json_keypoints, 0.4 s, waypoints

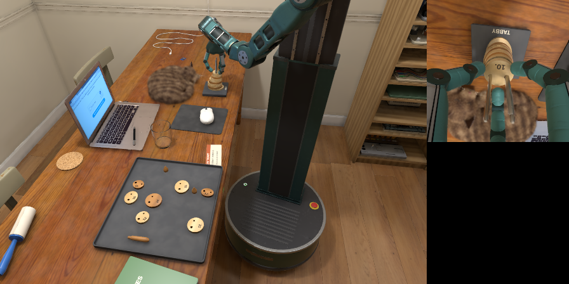R -205 -413 123, 0 0 -100, 99 -14 0, 39, tips 0 -28 153, 24 14 152, -24 14 153. Base. Camera 1008 115 827, -68 -31 -67, -40 92 -2
{"arm": {"points": [-205.1, -412.7, 242.6, -234.5, -408.8, 122.6, -175.9, -417.1, 122.6], "thumb": [0.0, -28.0, 152.7], "index": [24.2, 14.0, 152.4], "middle": [-24.1, 13.9, 152.6]}, "base": [0.0, 0.0, 0.000]}

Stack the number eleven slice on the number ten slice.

{"arm": {"points": [-204.8, -413.0, 278.6, -231.4, -409.5, 158.6, -178.4, -417.0, 158.6], "thumb": [0.0, -24.5, 152.3], "index": [22.2, 13.0, 151.9], "middle": [-21.1, 11.9, 152.1]}, "base": [0.1, 0.0, 0.000]}
